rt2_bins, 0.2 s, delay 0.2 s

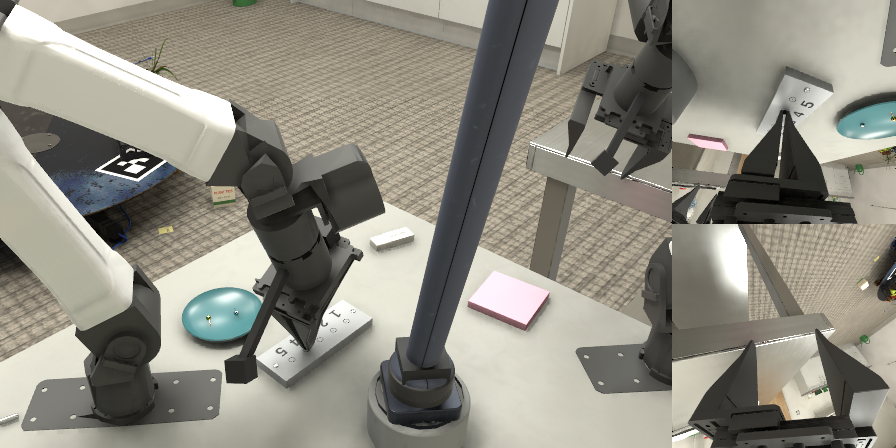R 320 -298 121, 53 1 -85, 40 88 26, 75. L 106 107 26, 31 -25 -92, 61 79 0, 5. Camera -442 114 540, 83 -6 -55, -8 -100 0

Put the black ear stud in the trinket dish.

0 128 128 128 128 128 128 0 128 129 137 127 127 130 247
